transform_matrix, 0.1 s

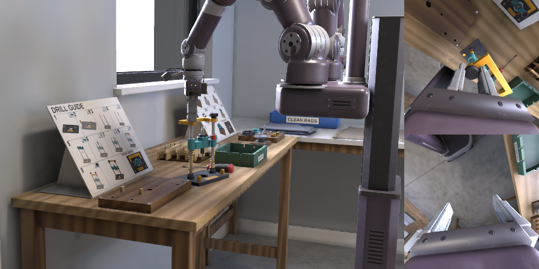R 51 -462 305, 0 0 -100, 96 -27 0, 94. L 445 -5 217, 1 1 -100, 43 -90 0, 32. Base. Camera -156 1529 407, 34 -93 -15, -94 -35 2
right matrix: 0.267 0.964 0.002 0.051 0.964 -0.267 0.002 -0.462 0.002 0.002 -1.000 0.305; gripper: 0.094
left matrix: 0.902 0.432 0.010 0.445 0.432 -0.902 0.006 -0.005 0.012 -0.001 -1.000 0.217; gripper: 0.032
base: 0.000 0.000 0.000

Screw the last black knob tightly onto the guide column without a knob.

right matrix: 0.267 0.964 0.002 0.051 0.964 -0.267 0.001 -0.462 0.002 0.002 -1.000 0.305
left matrix: 0.997 0.080 0.011 0.444 0.080 -0.997 0.003 -0.005 0.011 -0.002 -1.000 0.217; gripper: 0.021
